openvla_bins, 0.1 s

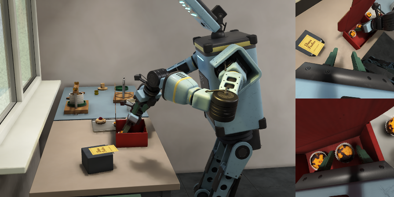R -127 179 1956, -51 83 22, 1 -25 97, 69. L -38 53 1650, -39 66 64, 76 -16 63, 44. Base. Camera 703, 0 -97 -26

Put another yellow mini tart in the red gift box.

128 117 126 128 128 128 161 128 128 128 128 128 128 102 128 128 128
